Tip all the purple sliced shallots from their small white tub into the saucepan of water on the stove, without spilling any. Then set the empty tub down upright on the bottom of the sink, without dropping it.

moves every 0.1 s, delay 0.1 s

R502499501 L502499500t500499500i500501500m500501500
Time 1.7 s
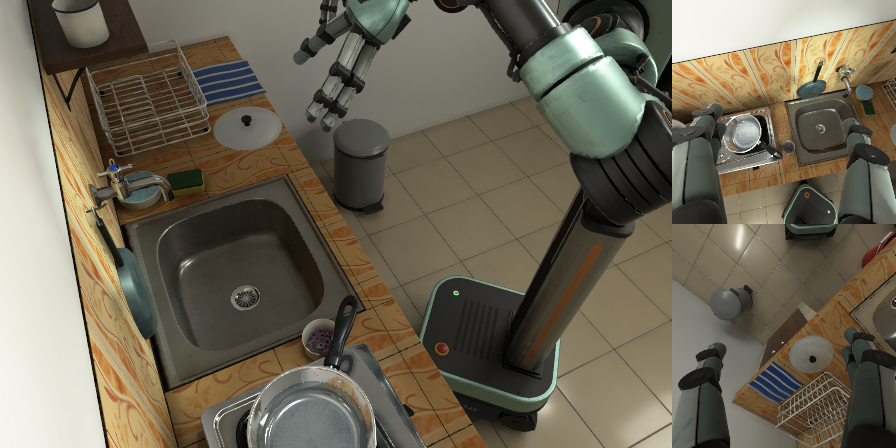C550 R501676582500600500466500406126t500425646i512574647m488574647e572644557 L493596388435573480480509598126t500575645i512426647m488426647e576589345

L495503502501501501500t500495500i500505500m500505500
L485509504502503502500i500505500m500505500
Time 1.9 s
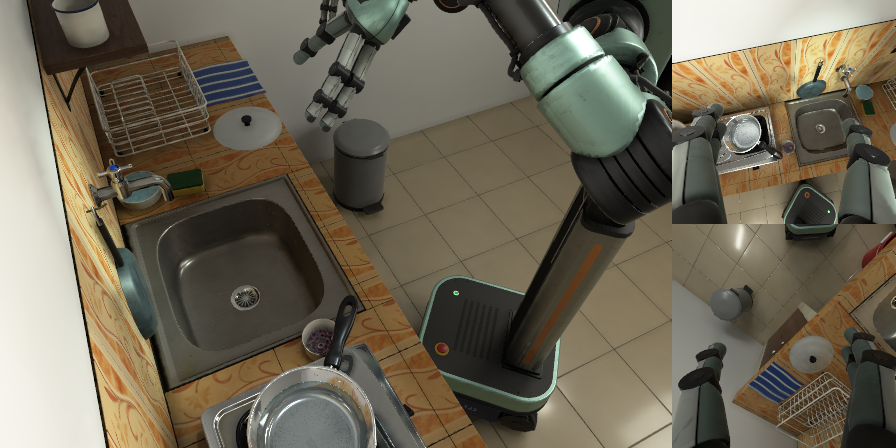C550 R501676582500600500466500406126t500425646i512574647m488574647e572644557 L493596388435573480480509598126t500574646i512427647m488427647e576589345

L472516507504505503500t500496500i500502500m500502500
L462521509506506503500t500490503i500507502m500507502e483520503
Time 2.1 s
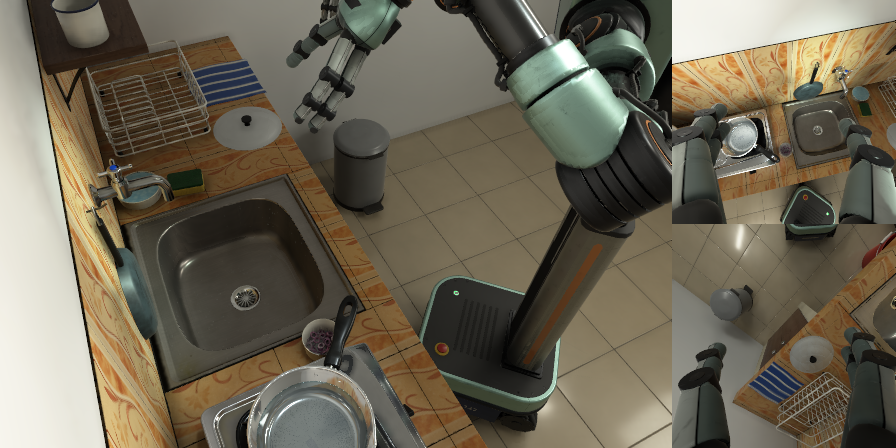C550 R502676582500600500466500406126t500425646i512574647m488574647e572644557 L488598389433573483483506598123t500570646i512431647m488431647e573593346

L460524509506506504500t500499500i500501500m500501500
L464523509506506504500t500490503i500509502m500509502e480536507
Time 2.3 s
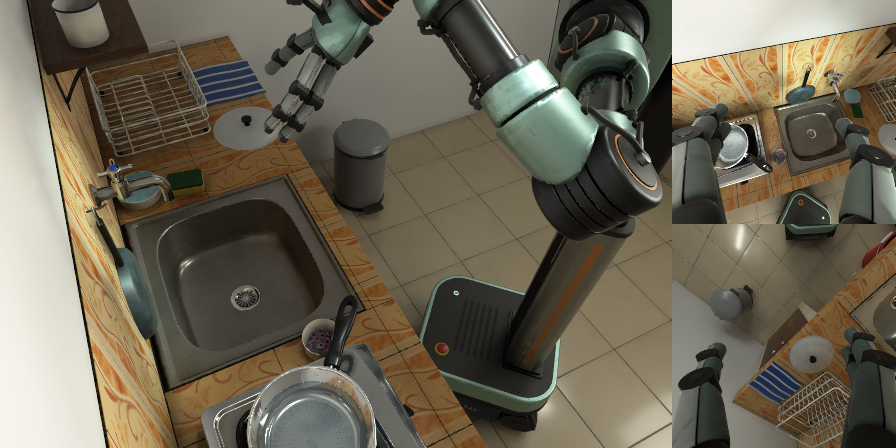C550 R501676582500600500466500406126t500425646i512574647m488574647e572644557 L479603391431572490487502599116t500566647i512433648m488433648e569597346

L465523509507507505500t500480503i500516503m500516503e474544510
L462527510508507505500t500497500i500502500m500502500e480542511
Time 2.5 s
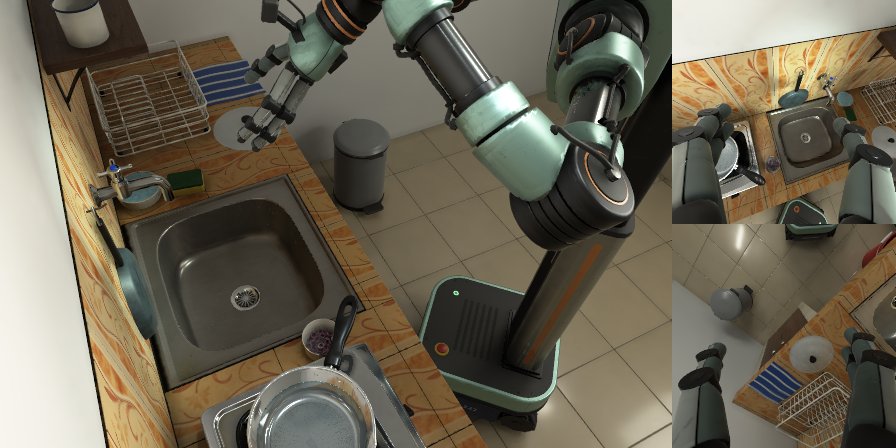C550 R501676582500600500466500406126t500425646i512574647m488574647e572644557 L471608393429570496491497600109t500563648i512436648m488436648e565603347

L460531509508507506500t500510497i500493498m500493498e485537511
L459534508508507507500e489536511
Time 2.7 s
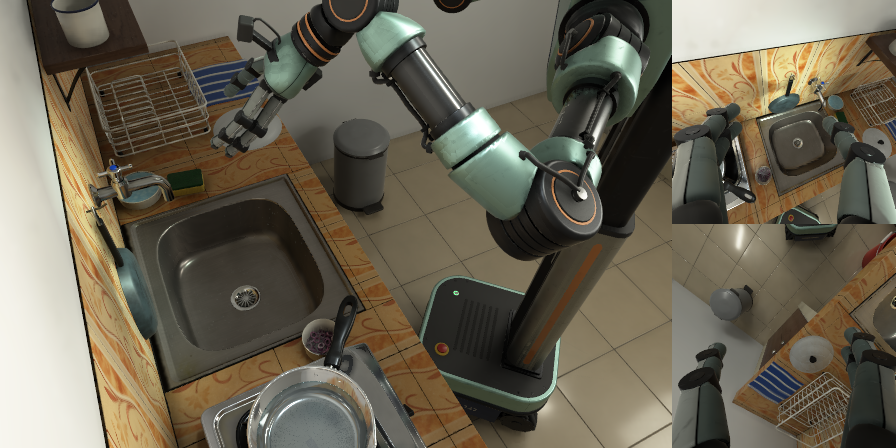C550 R501676582500600500466500406126t500425646i512574647m488574647e572644557 L463614395427568504496491600097t500556649i512442649m488442649e561612350

L459537507508507508500
L461538506509507509500
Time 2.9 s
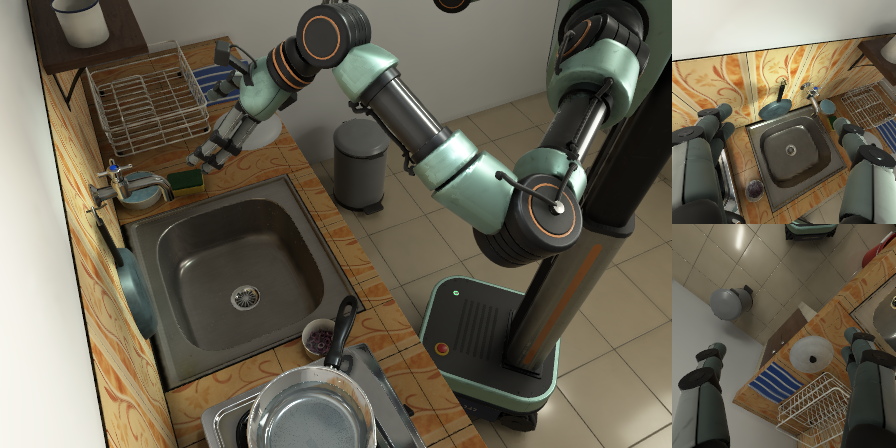C550 R501676582500600500466500406126t500425646i512574647m488574647e572644557 L453622397424564511502485599116t500567646i512434647m488434647e558619352

L465539505509507510500
R502499500 L467543503509507512500
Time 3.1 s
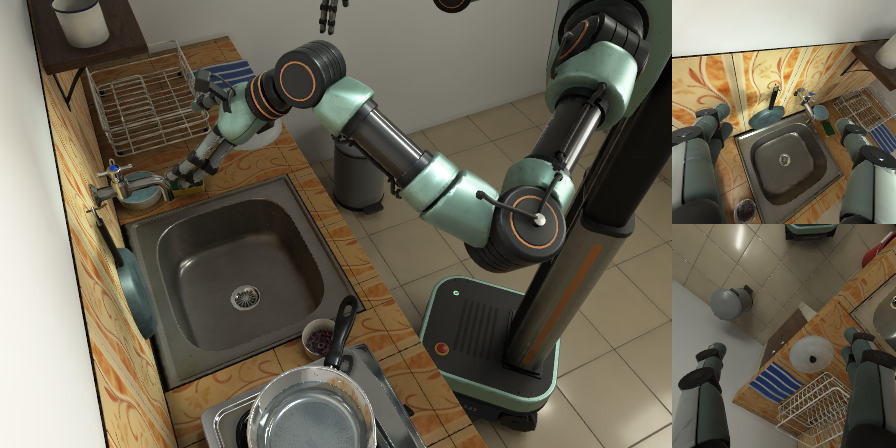C550 R501676582500600500466500406126t500425646i512574647m488574647e572644557 L445630398421558519508479597118t500568646i512433647m488433647e557626354

L470545502509506513500
L474549502510504515500
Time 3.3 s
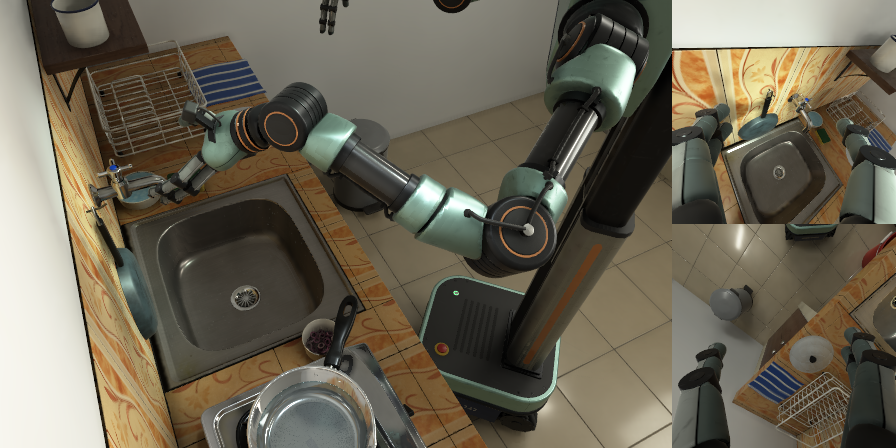C550 R501676582500600500466500406126t500425646i512574647m488574647e572644557 L437639399418550527515474595119t500569646i512433647m488433647e557633357

L479550502510502516500
L486553503510500516500
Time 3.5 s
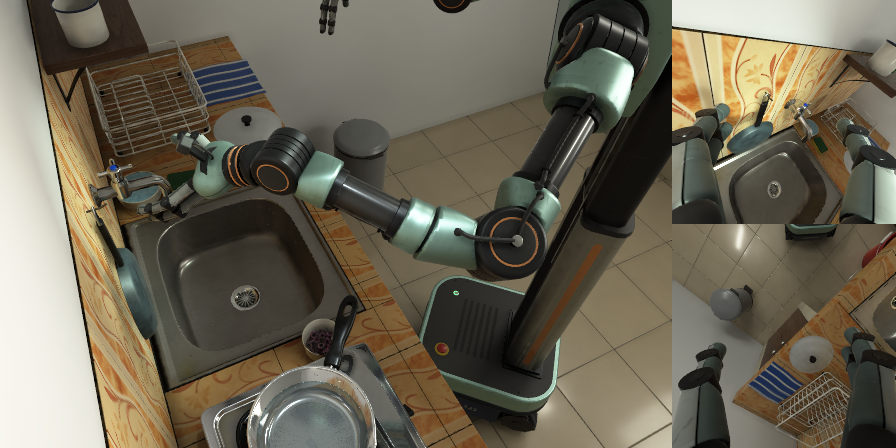C550 R501676582500600500466500406126t500425646i512574647m488574647e572644557 L432650399414539532521469593119t500569646i512433647m488433647e558641360

L493554504509497515500
L499551505508494513500
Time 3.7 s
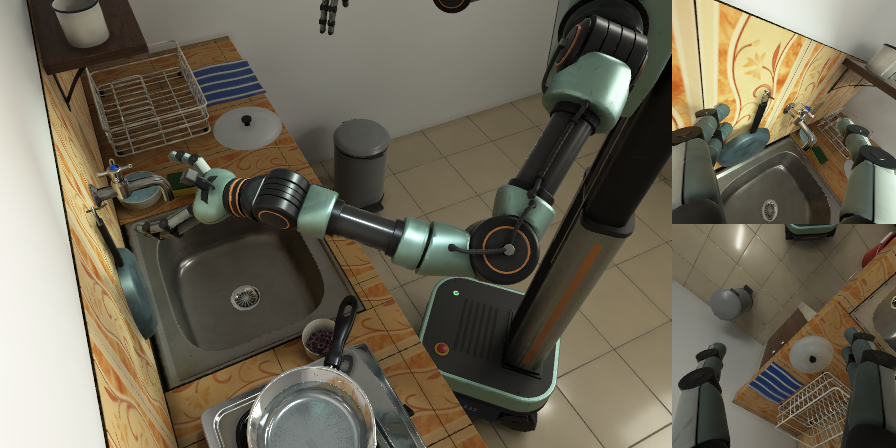C550 R501676582500600500466500406126t500425646i512574647m488574647e572644557 L429661400410527535524465590119t500569646i512433647m488433647e559649364

L503543507507492511500
L505542507506490510500
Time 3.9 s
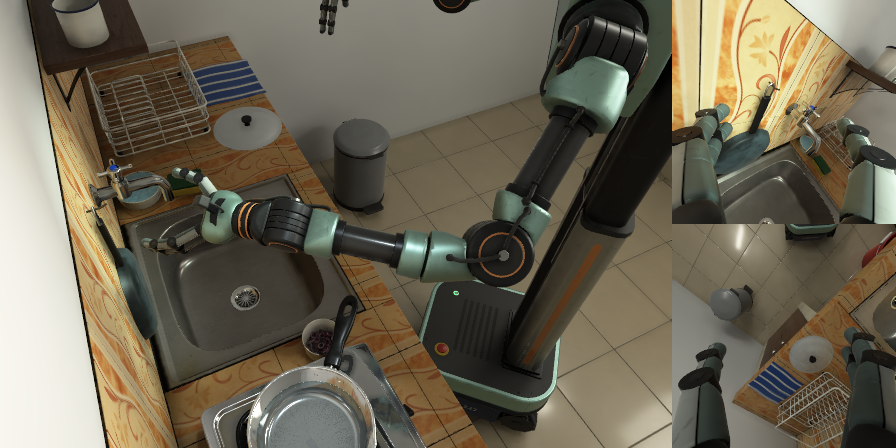C550 R501676582500600500466500406126t500425646i512574647m488574647e572644557 L428671401407518531523462590119t500569646i512433647m488433647e562657370

L508541507506487508500
L511541507505486506500
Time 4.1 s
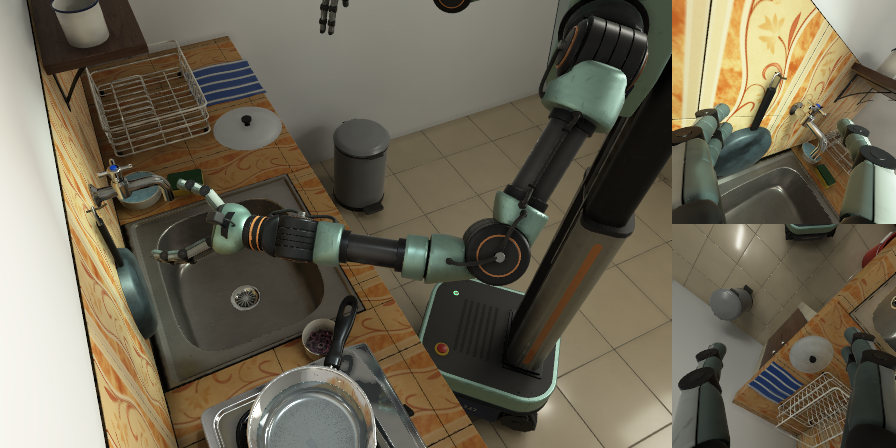C550 R501676582500600500466500406126t500425646i512574647m488574647e572644557 L429680402404510525519460590119t500569646i512433647m488433647e564664376

L512534507504486504500
L511526506503487501500
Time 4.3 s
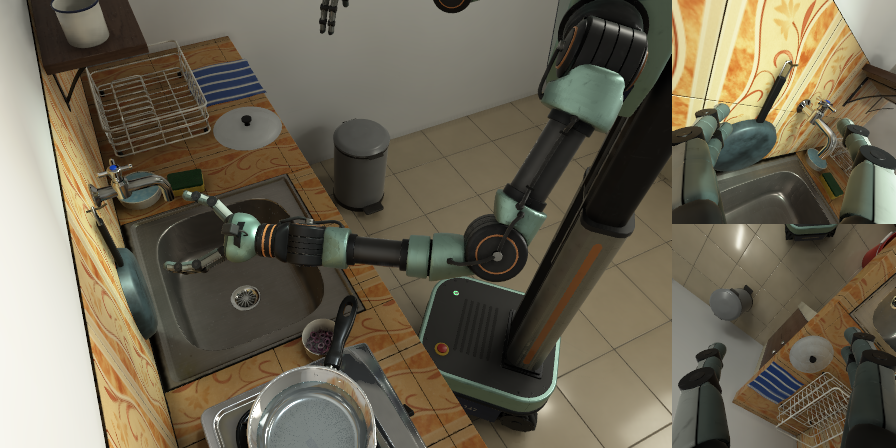C550 R501676582500600500466500406126t500425646i512574647m488574647e572644556 L431688403401506515511457590119t500569646i512433647m488433647e567670382

L510524505502488500500
L513526505502487499500
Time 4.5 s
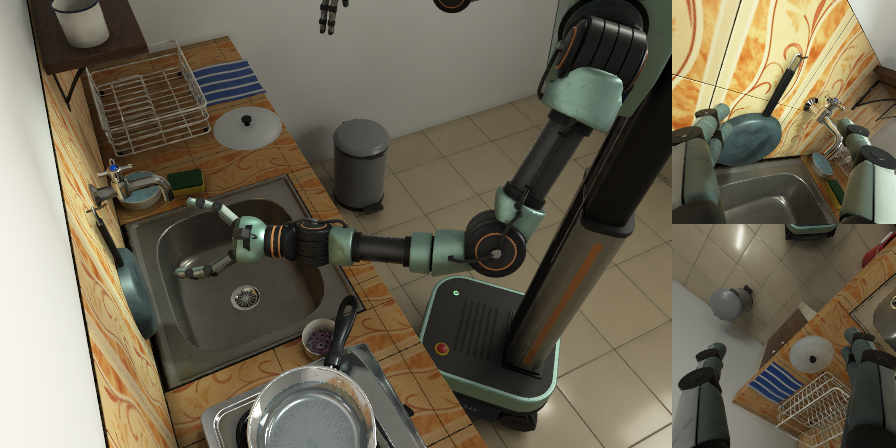C550 R501676582500600500466500406126t500425646i512574647m488574647e572644556 L433694404400505506503455589119t500569646i512433647m488433647e569674387

L517529506502484498500
L521531507502482496500
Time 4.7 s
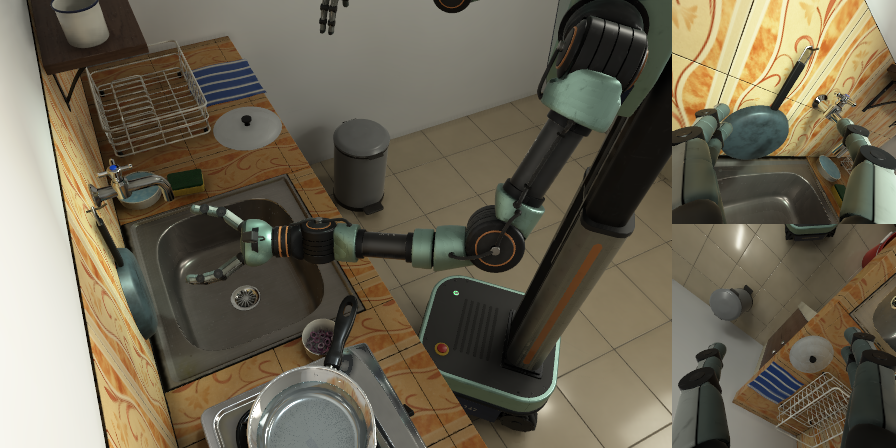C550 R501676582500600500466500406126t500425646i512574647m488574647e572644556 L436699404400506497495454588119t500569646i512433647m488433647e570677392

L523529506502481494500
L524525505501481493500
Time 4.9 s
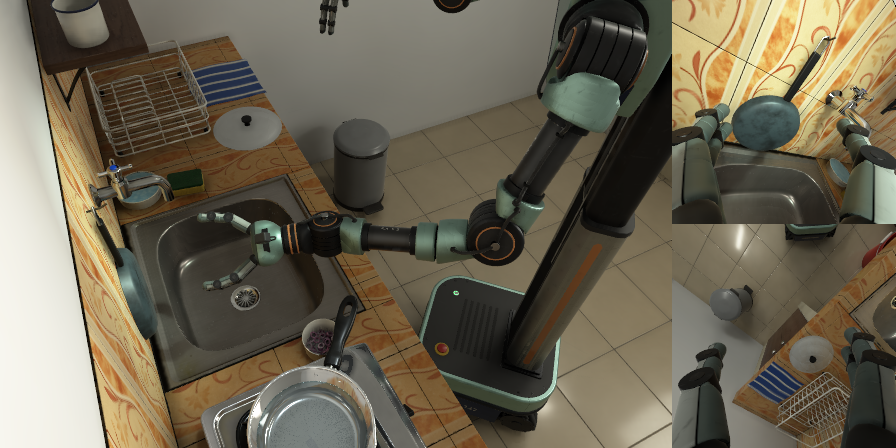C550 R501676582500600500466500406126t500425646i512574647m488574647e572644556 L440706406402509484482453586119t500569646i512433647m488433647e573680398

L525523504501482492500
L526521503502482491500
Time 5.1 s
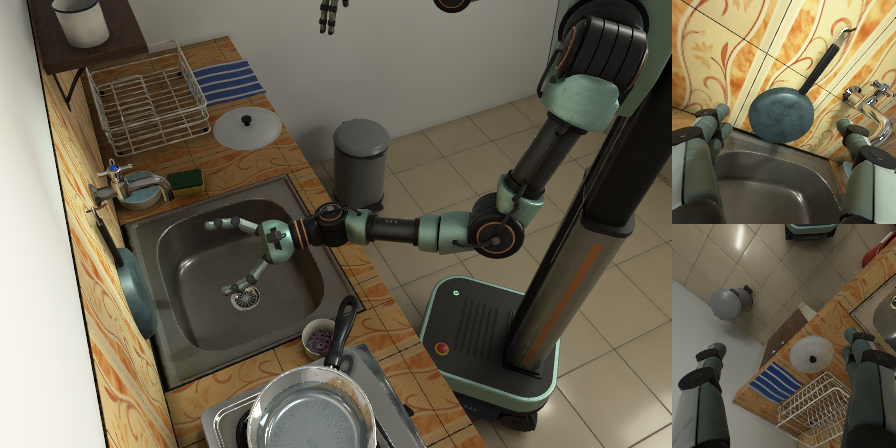C550 R501676582500600500466500406126t500425646i512574647m488574647e572644556 L445712406406515471467454582119t500569646i512433647m488433647e575682404

L526519501502483491500
L528518501502483490500
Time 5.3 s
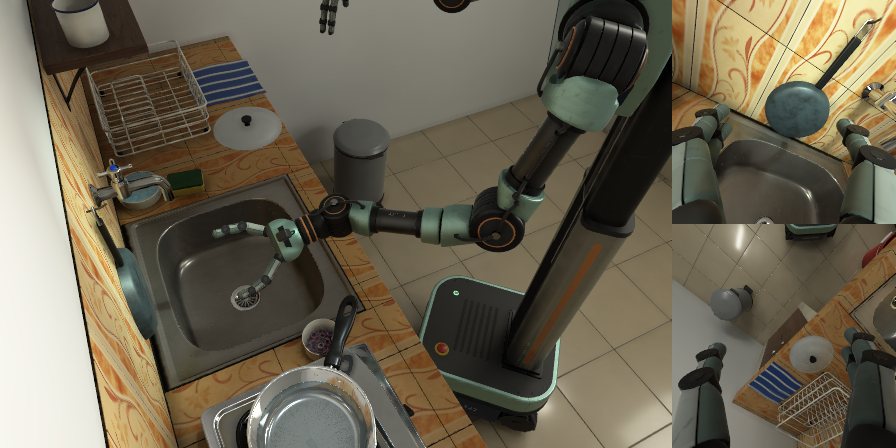C550 R501676582500600500466500406126t500425646i512574647m488574647e572644556 L450717406411521459454455577119t500569646i512433647m488433647e577683409

L529517501502483489500
L530517501502483488500
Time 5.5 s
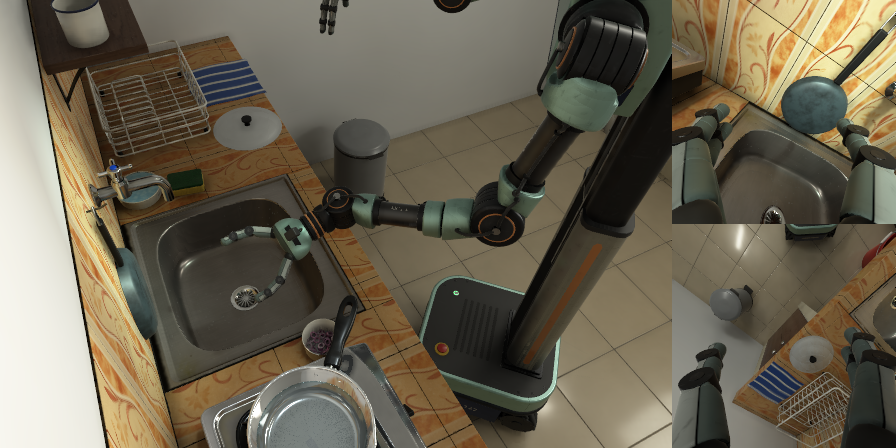C550 R501676582500600500466500406126t500425646i512574647m488574647e572644556 L456721406418528450442458570119t500569646i512433647m488433647e578684413

L529516501503484488500
L530516500503485488500
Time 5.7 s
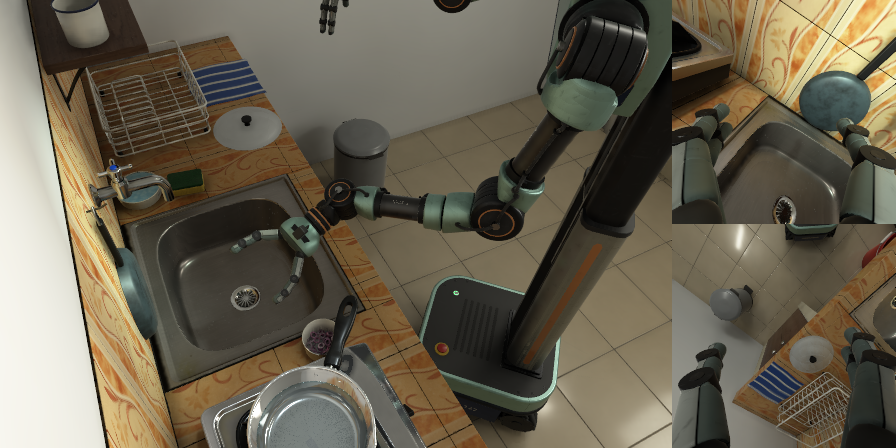C550 R501676582500600500466500406126t500425646i512574647m488574647e572644556 L463725406427536441431462562119t500569646i512433647m488433647e579685417

L531516500503485488500
L532517500503485487500
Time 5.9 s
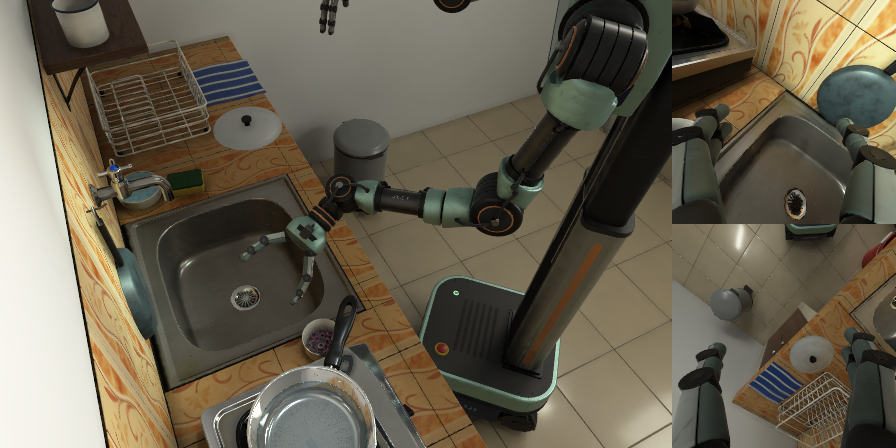C550 R501676582500600500466500406126t500425646i512574647m488574647e572644556 L469728406438543435422467553119t500569646i512433647m488433647e579685419

L531517500503485487500
L531517501504486487500
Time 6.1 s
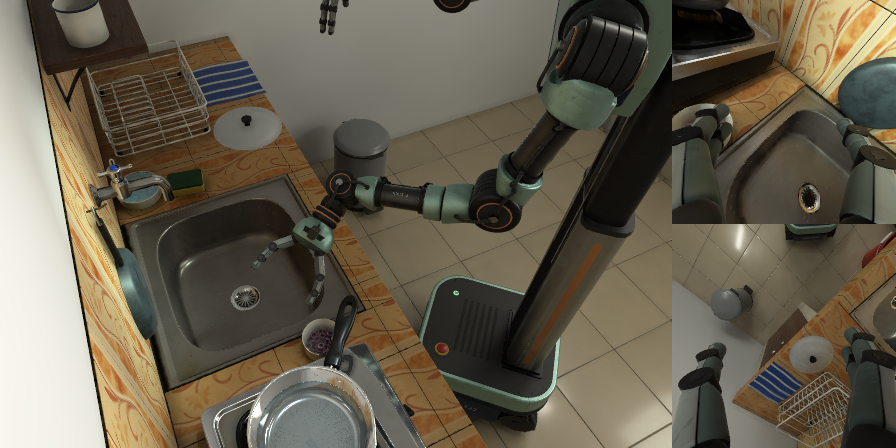C550 R501676582500600500466500406126t500425646i512574647m488574647e572644556 L476732406449550430414474544119t500569646i512433647m488433647e579685422

L532516501504486486500
L530515500503487487500
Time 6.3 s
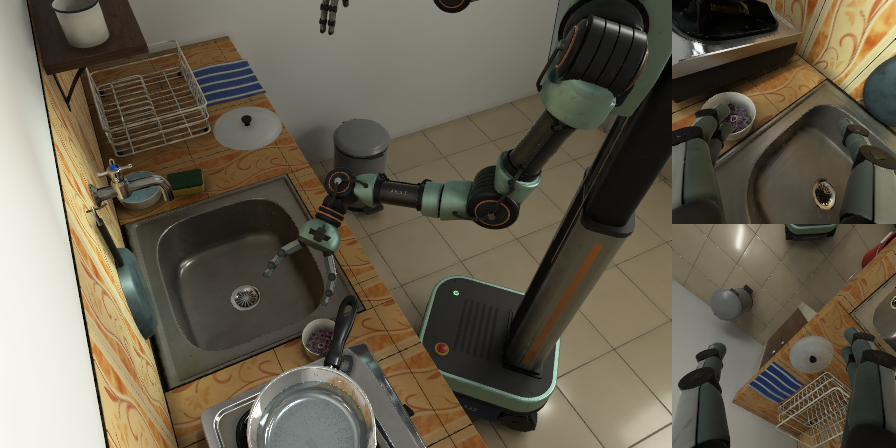C550 R501676582500600500466500406126t500425646i512574647m488574647e572644556 L482736406461556427408481534119t500569646i512433647m488433647e579685424

L527514499503487488500
L524512499503489489500
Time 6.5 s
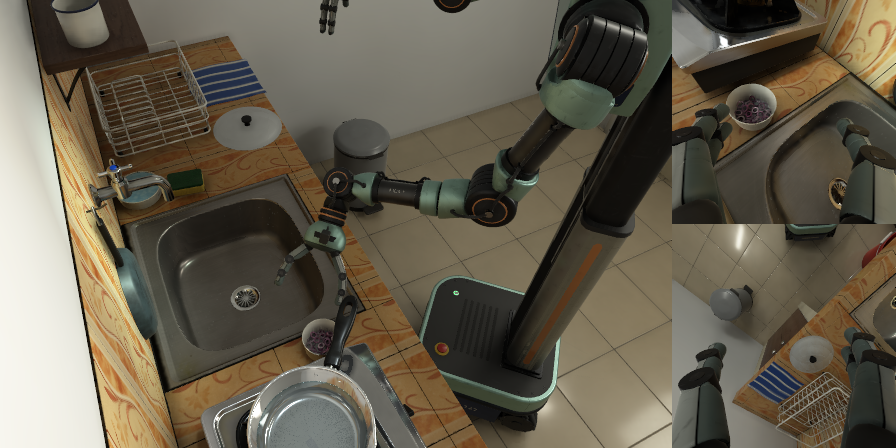C550 R501676582500600500466500406126t500425646i512574647m488574647e572644556 L489740406473560425404489525119t500569646i512433647m488433647e578685425

L519509499502491491500
L513506499501494494500
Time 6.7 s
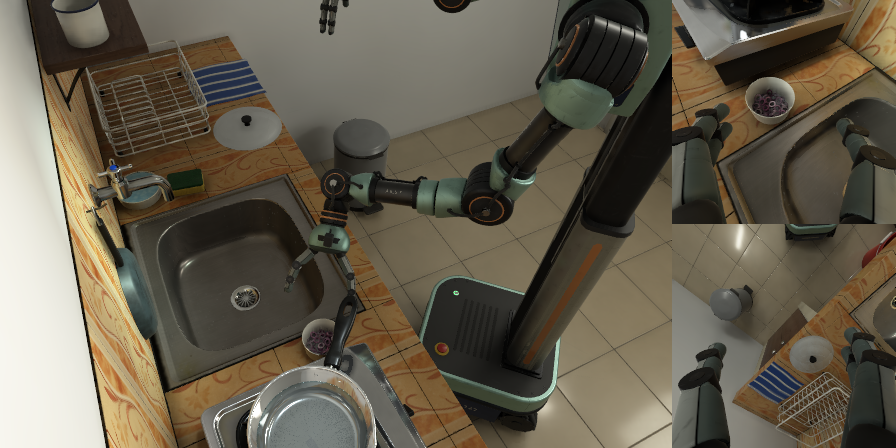C550 R501676582500600500466500406126t500425646i512574647m488574647e572644556 L493742406484563424402496518119t500569646i512433647m488433647e576684425

hold
hold
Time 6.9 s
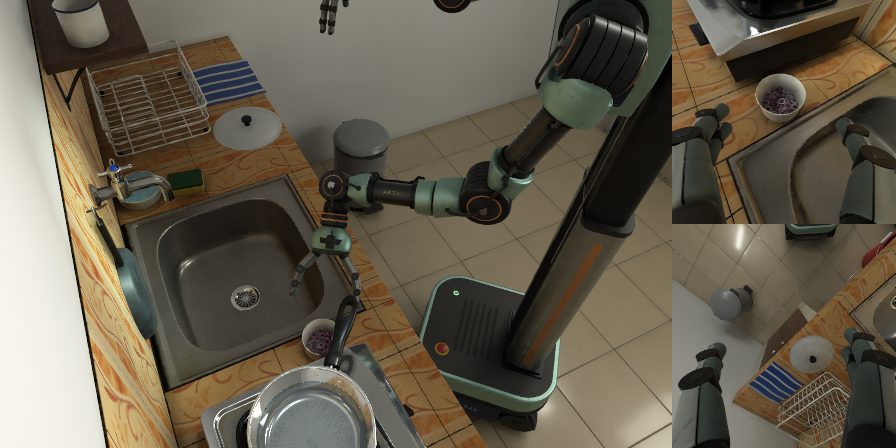C550 R501676582500600500466500406126t500425646i512574647m488574647e572644556 L496744406489564424401500514119t500569646i512433647m488433647e575684426

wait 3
L501498499
hold
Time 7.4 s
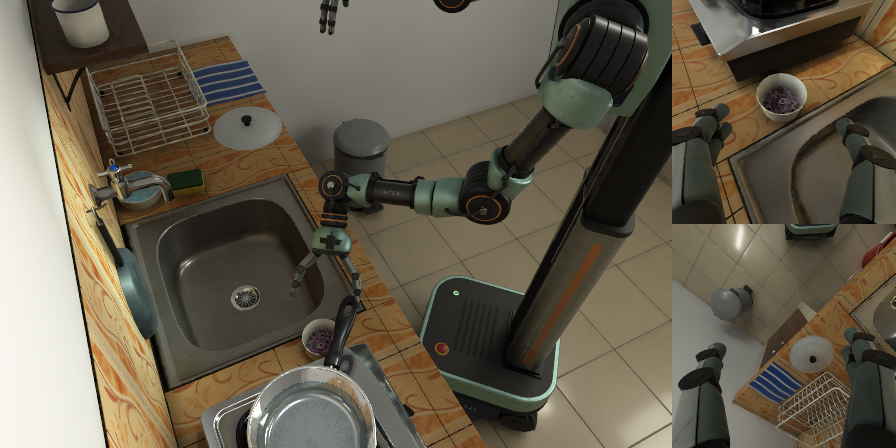C550 R501676582500600500466500406126t500425646i512574647m488574647e572644556 L496744406489564424401500514119t500569646i512433647m488433647e575684426

hold
L502500498t500499500
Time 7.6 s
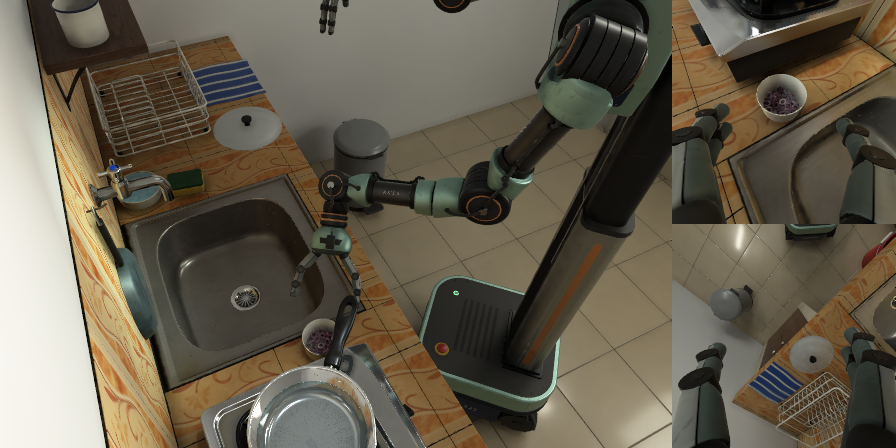C550 R501676582500600500466500406126t500425646i512574647m488574647e572644556 L496743406489564424401500514119t500569646i512433647m488433647e575684425

L501506491t500495500i500504500m500504500
L501512483501499500500
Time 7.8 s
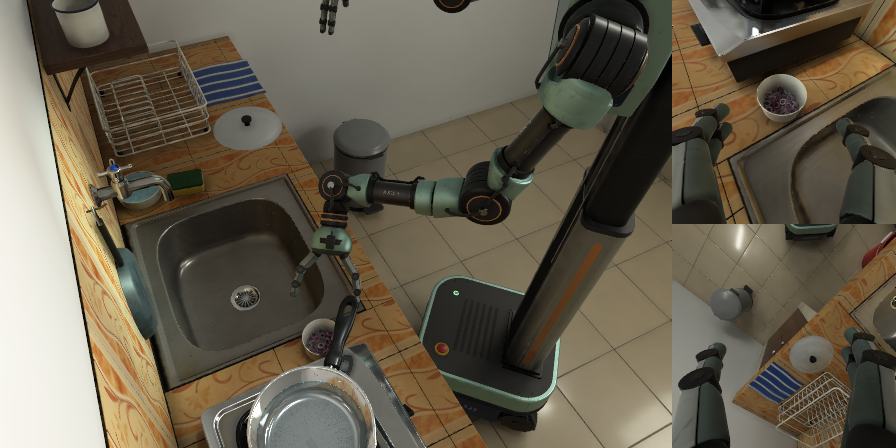C550 R501676582500600500466500406126t500425646i512574647m488574647e572644556 L496743406489564424401500514119t500569646i512433647m488433647e575684425

L500517477501498500500t500496500i500504500m500504500
L499520476501498500500t500498500i500504500m500504500
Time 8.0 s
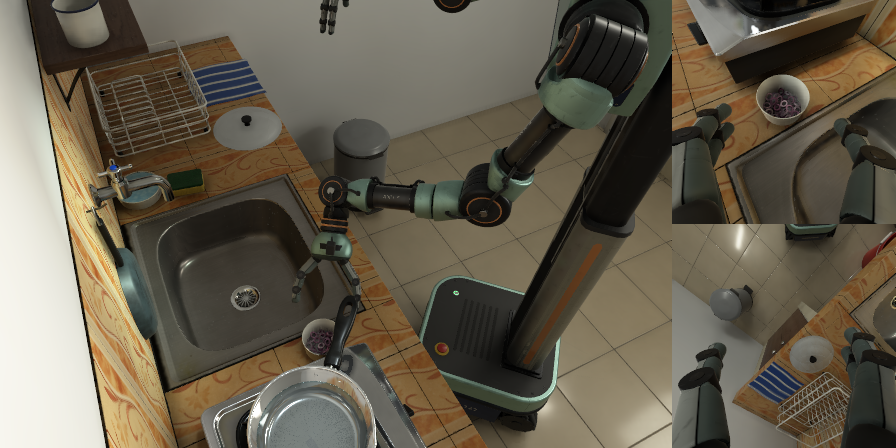C550 R502676582500600500466500406126t500425646i512574647m488574647e572644556 L496746402490565424401500514112t500565646i512436647m488436647e574684423

L498519476500498500500t500498500i500504500m500504500
L499517479t500498500i500504500m500504500
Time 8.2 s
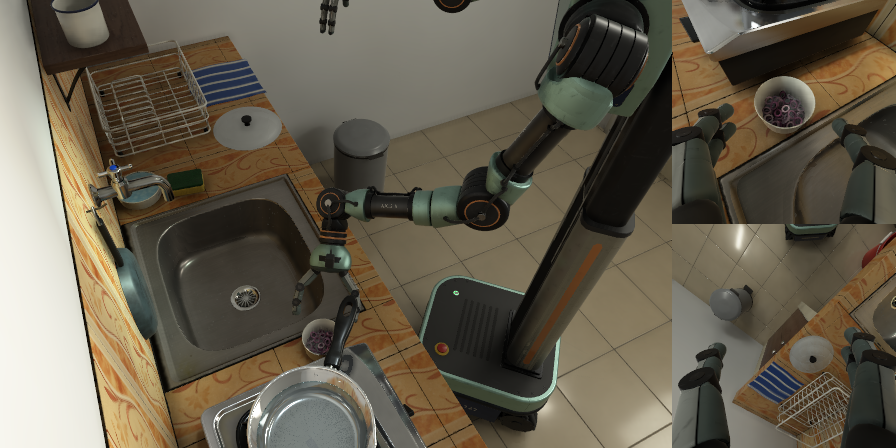C550 R501676582500600500466500406126t500425646i512574647m488574647e572644556 L496751397491565424401500512108t500563646i512438647m488438647e572683421

L499514481t500497500i500504500m500504500
L500512484t500497500i500504500m500504500
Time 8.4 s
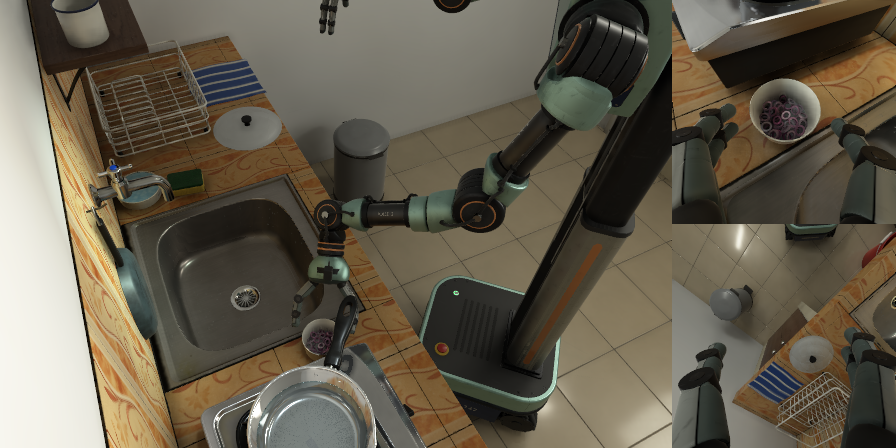C550 R501676582500600500466500406126t500425646i512574647m488574647e572644556 L495754393492565424401500511105t500562646i512440647m488440647e570682419

L500509488t500497500i500504500m500504500
L500507491t500497500i500504500m500504500
